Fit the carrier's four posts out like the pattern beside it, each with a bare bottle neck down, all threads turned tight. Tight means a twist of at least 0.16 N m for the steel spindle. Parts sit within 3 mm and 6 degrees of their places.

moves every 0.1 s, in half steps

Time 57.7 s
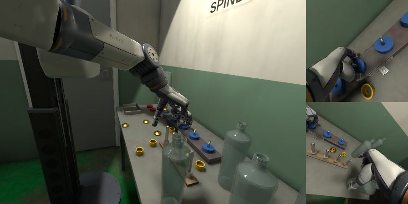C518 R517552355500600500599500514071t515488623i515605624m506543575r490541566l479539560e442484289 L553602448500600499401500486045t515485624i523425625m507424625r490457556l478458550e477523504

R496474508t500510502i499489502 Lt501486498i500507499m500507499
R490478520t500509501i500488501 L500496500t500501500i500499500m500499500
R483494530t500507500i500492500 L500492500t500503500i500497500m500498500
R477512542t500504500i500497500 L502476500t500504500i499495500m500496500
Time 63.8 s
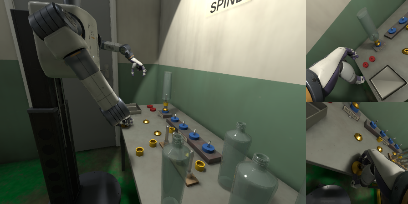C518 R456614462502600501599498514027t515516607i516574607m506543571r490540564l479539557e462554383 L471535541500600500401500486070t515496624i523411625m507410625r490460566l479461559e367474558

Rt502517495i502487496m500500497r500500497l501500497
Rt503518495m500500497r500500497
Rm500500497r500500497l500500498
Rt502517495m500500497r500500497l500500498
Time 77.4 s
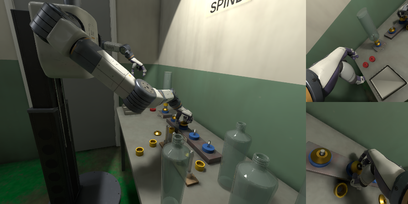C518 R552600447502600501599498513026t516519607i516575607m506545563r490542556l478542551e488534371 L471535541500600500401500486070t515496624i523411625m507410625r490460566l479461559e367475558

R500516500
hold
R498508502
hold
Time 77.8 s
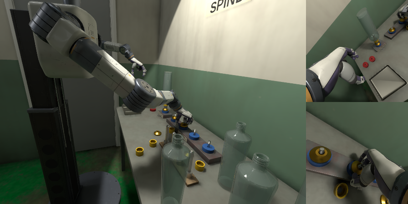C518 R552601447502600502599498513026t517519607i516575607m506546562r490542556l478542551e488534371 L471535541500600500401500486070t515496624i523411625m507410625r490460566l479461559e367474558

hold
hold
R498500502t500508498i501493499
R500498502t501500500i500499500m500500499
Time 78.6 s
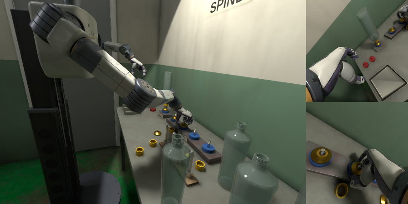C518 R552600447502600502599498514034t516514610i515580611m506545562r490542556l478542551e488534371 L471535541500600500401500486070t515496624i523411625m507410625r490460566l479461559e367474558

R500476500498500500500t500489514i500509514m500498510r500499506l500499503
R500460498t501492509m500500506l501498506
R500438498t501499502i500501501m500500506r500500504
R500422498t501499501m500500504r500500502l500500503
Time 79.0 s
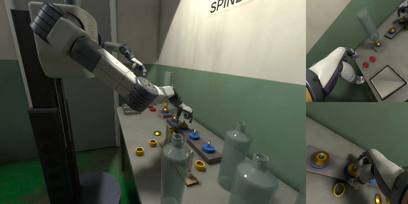C518 R552591447502600501599498514049t516503625i515591625m506545571r490540563l478539558e489532369 L471535541500600500401500486070t515496624i523411625m507410625r490460566l479461559e367474558

R496414500r500500502l500500502e520470480
R492422500500498500500t499499500r500500502e520470480
R486446498500496500500r500500502
R480470496500494502500r500500502l501500501
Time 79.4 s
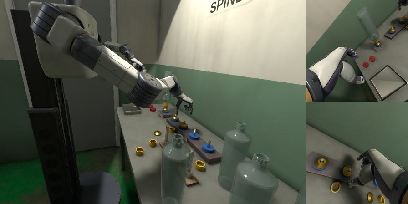C518 R550578447502600501599497515050t516502625i515591625m506544574r490540565l478539559e493527366 L471535541500600500401500486070t515496624i523411625m507410625r490460566l479461559e367475558

R472496493500492502500
R460512493500490500500
R442532491500484500500
R424542487500480500500
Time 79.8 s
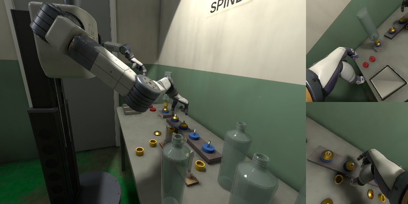C518 R542581446502600501597498523050t515502625i515591625m506544574r490540566l479539560e491529361 L471535541500600500401500486070t515496624i523411625m507410625r490460566l479461559e367475558

R406552482500476500500
R394558482500472500500e465526445
R394556482500472500500e465522447
R402552484500474502500e469518455
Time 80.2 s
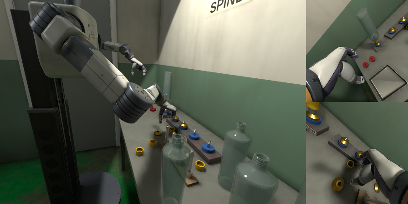C518 R523591442502600501592497539050t515502625i515591625m506544574r490540566l479539560e484535351 L471535541500600500401500486070t515496624i523411625m507410625r490460566l479461559e367474558

R422542487500480502500
R440536489500484500500
R460530493500490500500
R474534496500494500500
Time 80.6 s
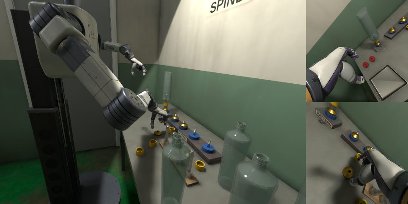C518 R512598440502600502588498548050t515502625i515591625m506544574r490540566l479539560e479538345 L471535541500600500401500486070t515496624i523411625m507410625r490460566l479461559e367475558

R488540498
R494544498500498500500
R498532500
hold
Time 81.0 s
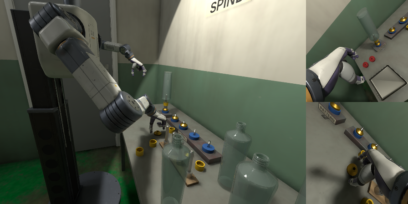C518 R511605440502600502587498549050t515502625i515591625m506544574r490540566l479539560e477540346 L471535541500600500401500486070t515496624i523411625m507410625r490460566l479461559e367475558

hold
hold
R502516500t500501499i500496496
R502530498498500500500t500504495i500495494e500504508
R500538498t500505493i500495492
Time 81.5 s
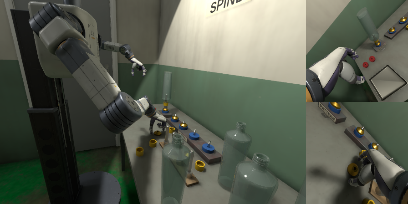C518 R511608440502600501587498549046t515504623i515587622m506544574r490540566l479539560e476541346 L471535541500600500401500486070t515496624i523411625m507410625r490460566l479461559e367475558

R500532500t500505493i500496493
R500526500t499504493i500496493
R500522500t500506491i500495493
R502522500t501506492i501496493
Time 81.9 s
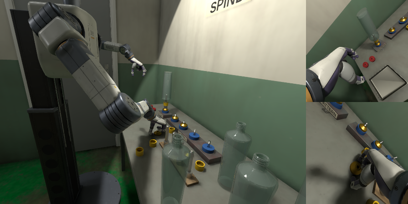C518 R511612440502600501587498549037t514510613i515581613m506544574r490540566l479539560e476542348 L471535541500600500401500486070t515496624i523411625m507410625r490460566l479461559e367475558

Rt502506494i501496495
R502510500t502505497i501496497
Rt501505498i500496499
Rt501505499i501495500
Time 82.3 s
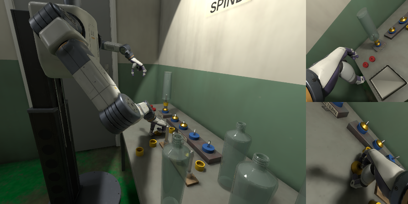C518 R511614440502600501587498549028t516517607i516577608m506544574r490540566l479539560e475543348 L471535541500600500401500486070t515496624i523411625m507410625r490460566l479461559e367475558

Rt500502499i500498499
Rt500507499i501493498m500500498r500500498l500500498
R500492498t501513497i502488495m500500497r500500497
R500472498t501514497i502486495m500500497l501500497
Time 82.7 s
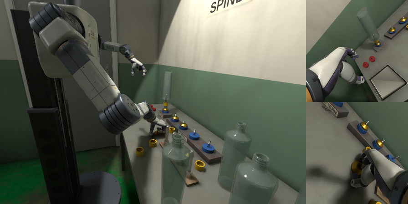C518 R511613440502600501587498549026t516519607i516575607m506544571r490540564l479539558e475543348 L471535541500600500401500486070t515496624i523411625m507410625r490460566l479461559e367475558

R502446498t501514497i502485495m500500497r500500497
R506424500t501515496m500500497r500500497l501500498e522472484
R512422498500502500500m500500497l500500498e524470486
R518436494500504502500m500500497r500500497l500500498e522472488
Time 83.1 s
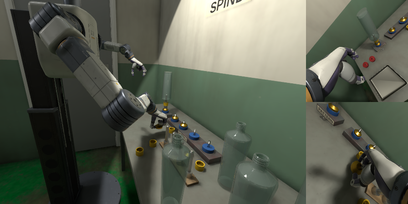C518 R513600439502600501587498548026t516519607i516575608m506544568r490540561l479540555e478539345 L471535541500600500401500486070t515496624i523411625m507410625r490460566l479461559e367474558

R528458489500506502500e516480490
R540472485500508500500m500500497r500501497l500501498e514482492
R556478477500512500500e514482494
R577478469500518500500e516478494
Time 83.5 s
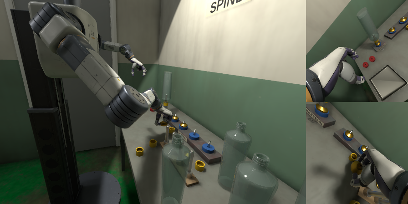C518 R519596437502600501590498544026t516519607i516575608m506544565r490541558l479540553e481535344 L471535541500600500401500486070t515496624i523411625m507410625r490460566l479461559e367475558

R597474462500522502500m500501498r500501498l500501498e520474496
R615470454500524502500e526470498
R625466450500526500500e528468503
R625466450500526500500r499501499e528468509
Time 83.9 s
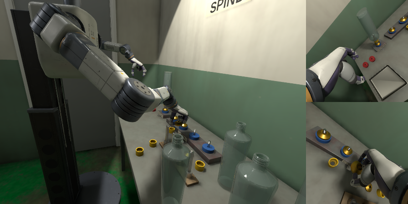C518 R542590428501600501596499528026t516519607i516575608m506545563r490541556l478541551e486530344 L471535541500600500401500486070t515496624i523411625m507410625r490460566l479461559e367475558

R611468458500524500500e526472514
R591474464500520500500e522476514
R568482473500516500500
R548494481500510500500
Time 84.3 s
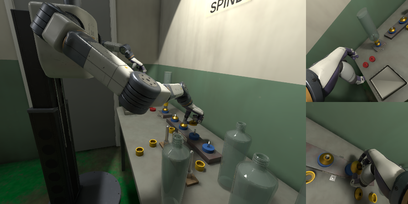C518 R559585421500600501599500516026t516519607i516575608m506545563r490542556l478541551e490525346 L471535541500600500401500486070t515496624i523411625m507410625r490460566l479461559e367475558

R530512489500506500500
R516532492
R506534496
R500522500
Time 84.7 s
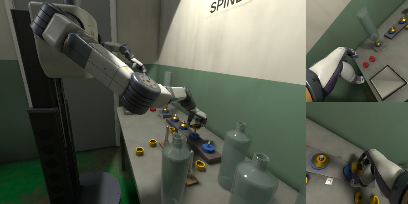C518 R562591420500600501599500514026t516519607i516575608m506545563r490542556l478541551e490526349 L471535541500600500401500486070t515496624i523411625m507410625r490460566l479461559e367475558

hold
hold
hold
R498504500500502498500
R498510498500502496500
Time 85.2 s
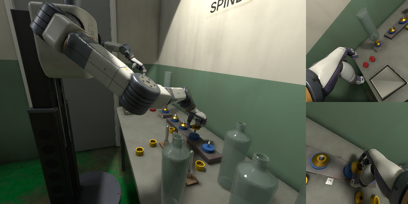C518 R562591420500600501599500514026t516519607i516575608m506545563r490542556l478541551e490527349 L471535541500600500401500486070t515496624i523411625m507410625r490460566l479461559e367475558

R498516498
R500518498
R500524500
R500530500
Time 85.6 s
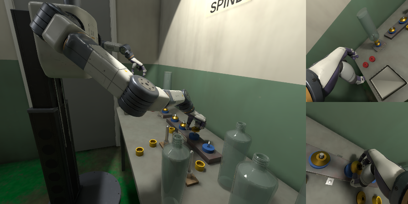C518 R562595420502600501599498513026t516519607i516575608m506545563r490542556l478541551e489529350 L471535541500600500401500486070t515496624i523411625m507410625r490460566l479461559e367475558

R500532500
R500532500
R498524500
R498516500
